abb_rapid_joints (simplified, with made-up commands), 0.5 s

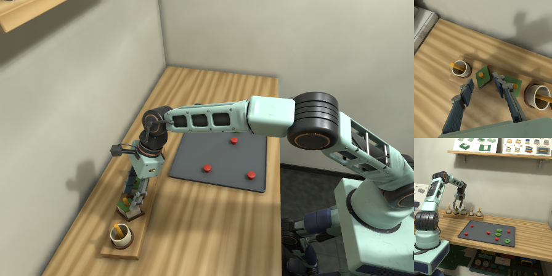R joints -15 50 -25 64 -135 -55 -61, 751 110 943, 34 30 -89, 66 -75 -1, 55. Torso joints 302. Base. Camera 454 461 1606, 13 -69 -71, -98 -20 1
MoveAbsJ [-15.2,50.0,-24.6,64.1,-135.0,-54.5,-61.5], v10, fine, tool0;
g_MoveTo 54.6;
Set_torso [302.0];
Set_base [0.0,0.0,0.0];

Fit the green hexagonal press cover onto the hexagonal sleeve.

MoveAbsJ [-10.1,37.8,-26.4,78.5,-135.4,-56.2,-71.1], v300, fine, tool0;
g_MoveTo 73.4;
Set_base [0.0,-0.1,0.0];
